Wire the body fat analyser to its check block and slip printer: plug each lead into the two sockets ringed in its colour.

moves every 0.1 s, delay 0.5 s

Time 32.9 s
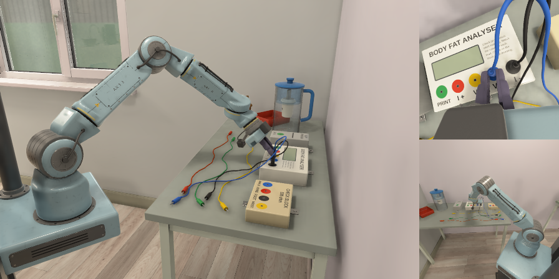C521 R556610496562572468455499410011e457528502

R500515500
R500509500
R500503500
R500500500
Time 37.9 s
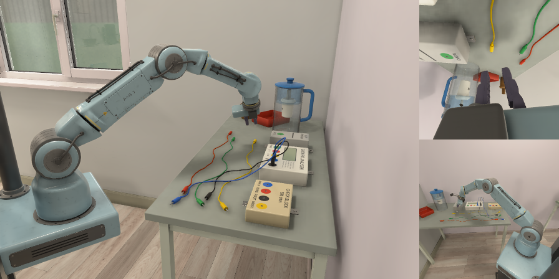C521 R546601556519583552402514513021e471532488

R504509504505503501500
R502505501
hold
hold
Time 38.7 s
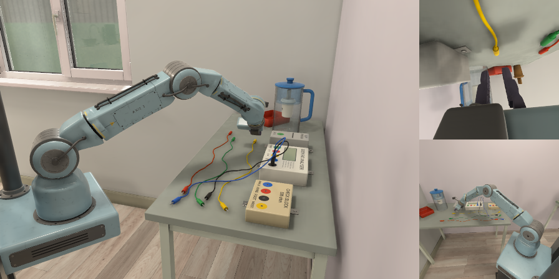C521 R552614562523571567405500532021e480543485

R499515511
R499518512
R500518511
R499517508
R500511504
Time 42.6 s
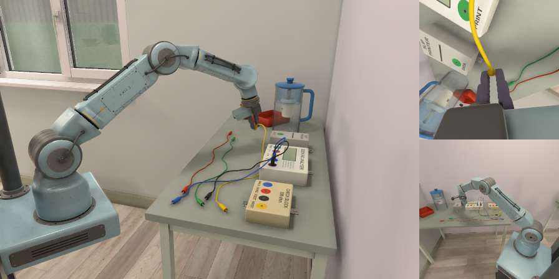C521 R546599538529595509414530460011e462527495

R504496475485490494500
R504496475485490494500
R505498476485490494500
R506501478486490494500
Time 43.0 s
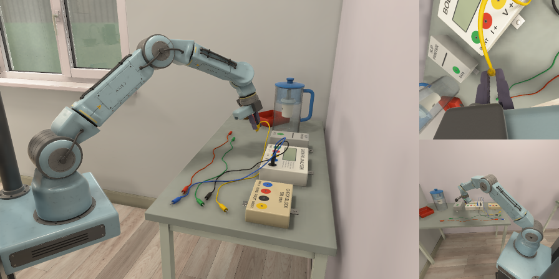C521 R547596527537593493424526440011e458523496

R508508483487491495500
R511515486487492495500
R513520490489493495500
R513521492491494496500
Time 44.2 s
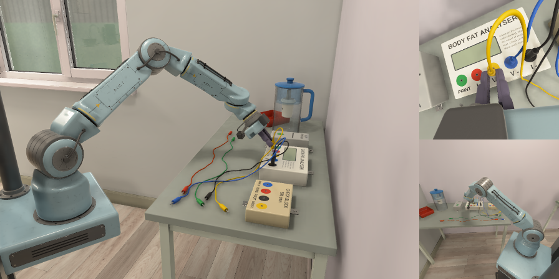C521 R557605507562572469455500411011e456529505

hold
R503502498499500500500
R506503497
R506503497
R503502499
R501503500
R501504500
R500505500
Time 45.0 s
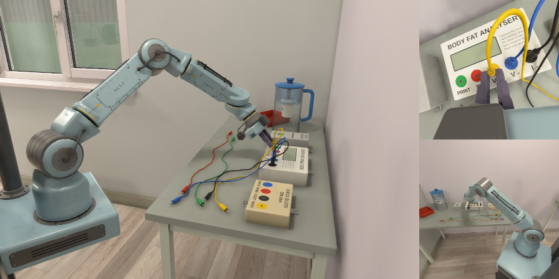C521 R558606507562571468455499411011e457530505

R500505500
hold
R500502500
hold
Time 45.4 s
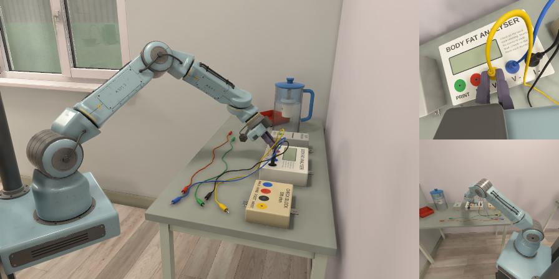C521 R559607506562571468455499411011e458531505

hold
R500508500
R500513500
R500516500
R500518500500500501500
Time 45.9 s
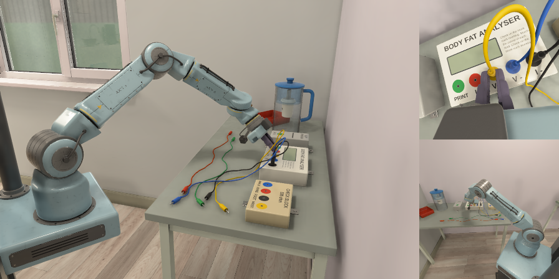C521 R559609506563571468455499411011e458532505

R500519500
R501517500
hold
R500516500
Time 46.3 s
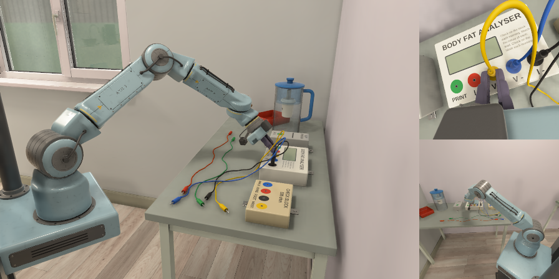C521 R559610506563570468455500411011e458533507

R500510500
R500503500
R500500500
R501498500
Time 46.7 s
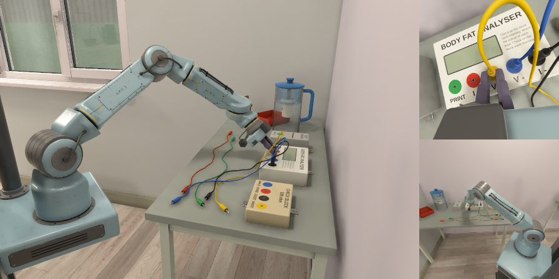C521 R559611506564569467455499411011e458535508

hold
hold
R500499500500500500510
R500500500
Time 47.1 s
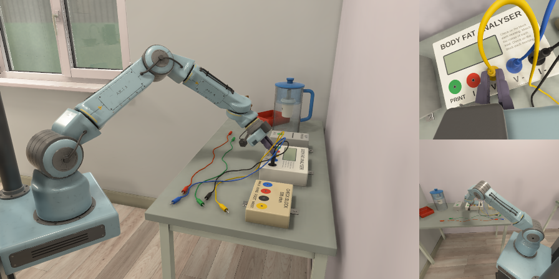C521 R559611506563571468455499411011e458534507

R501500500
R501500501
hold
hold
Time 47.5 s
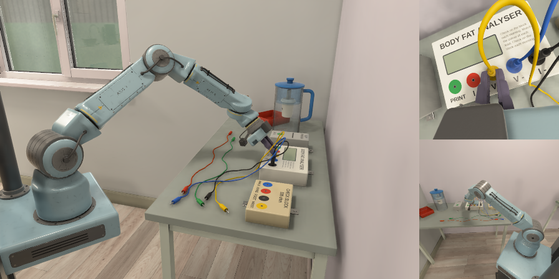C521 R559611506562572468455499411011e458533506

hold
R496497502
R491491505502501501500
R484482509504502501500
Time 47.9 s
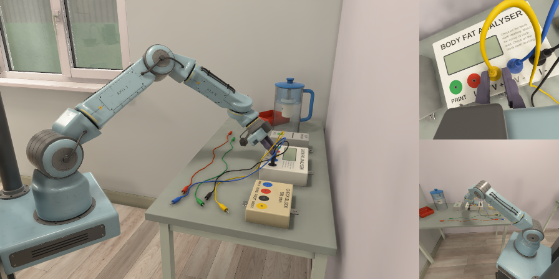C521 R559611506562571468455499411021e459534506

R478475512505504502500
R473472517507505503500
R474475520509506504500
R480483523510507505500
R486491525512509505500
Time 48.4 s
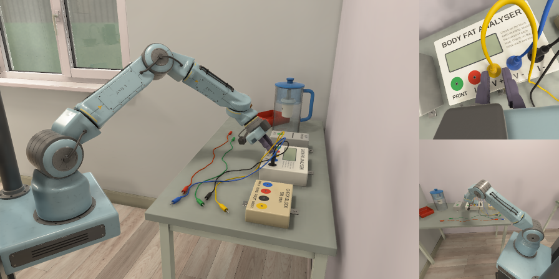C521 R556608508561573469454500411021e455530506

R490499526514510506500
R493502526515510506500
R494505527515510506500e510505495
R494504527514510506500
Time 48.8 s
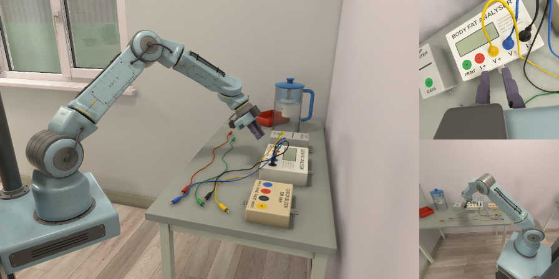C521 R545597515555579472447508416021e448521503

R494504527514510506500
R494504527515510506500
R494504527515510506500
R494503527515510506500
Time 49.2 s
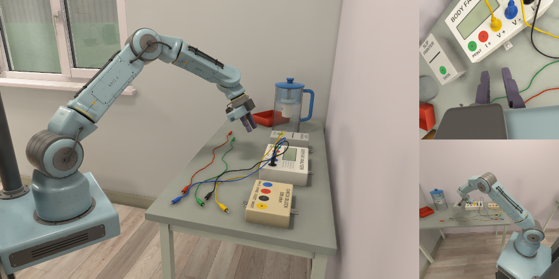C521 R541597527544588482433519428021e451522501

R494504527514509506500
R494504528515510506500
R495503528515510505500
R494502527515510505500
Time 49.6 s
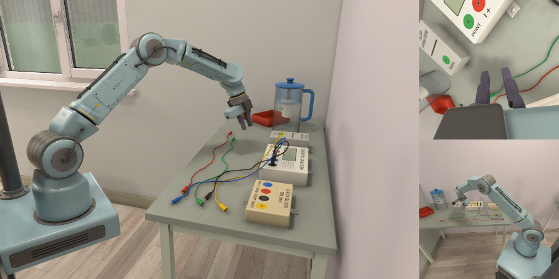C521 R538598539534594496421526445021e454525501

R494503527515510506500
R495503527515510506500
R495503527515510506500
R495502528515509506500
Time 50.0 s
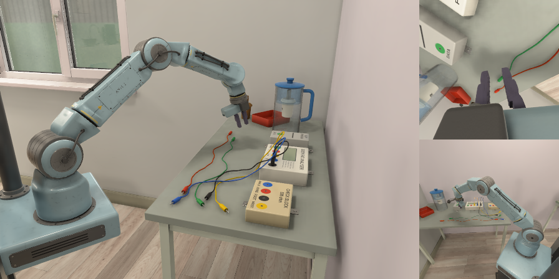C521 R535600552526596513411529464021e457528502

R495502527514509505500
R495502527514510505500
R494504527515510506500
R495508524515510506500
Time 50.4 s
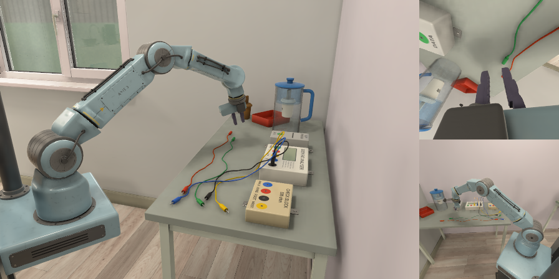C521 R533601564521593530405526486021e459530502

R495514522515510506500
R494519522514509505500
R495520518512508504500
R495519515511507504500
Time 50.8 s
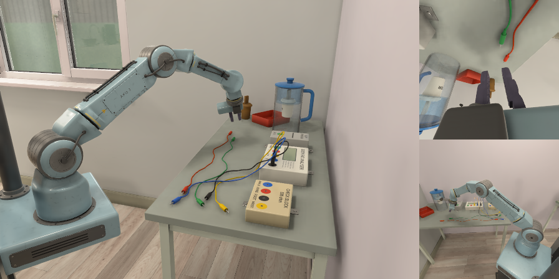C521 R530602577519585549402517508021e460533503

R497514510508505503500
R499508505505503502500
R498503502
R499502501
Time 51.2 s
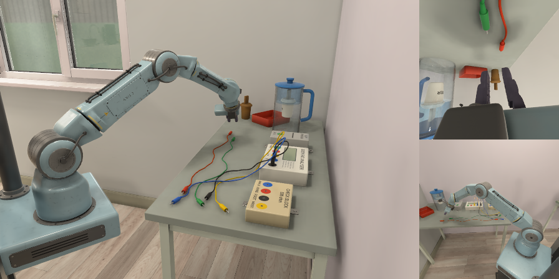C521 R528610587520575562403506525021e464537503

hold
hold
hold
R500504503
